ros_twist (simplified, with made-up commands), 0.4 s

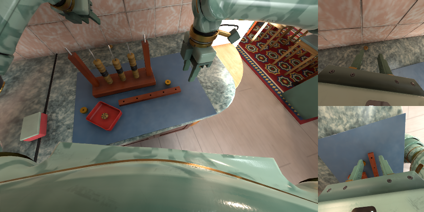R 438 -87 122, -1 1 -100, -95 -32 1, 46. L 642 321 183, 67 -2 -74, -4 -100 0, 40. Base. Camera 147 4 425, 44 3 -90, 7 -100 0

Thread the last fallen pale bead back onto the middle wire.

right_twist: {linear: {x: 0.000, y: 0.000, z: 0.000}, angular: {x: 0.00, y: 0.00, z: 0.00}}
right_gripper: {position: 0.046}
left_twist: {linear: {x: 0.090, y: 0.028, z: -0.173}, angular: {x: 0.00, y: 0.01, z: -0.06}}
left_gripper: {position: 0.040}
cmd_vel: {linear: {x: 0.000, y: 0.000}, angular: {z: 0.000}}
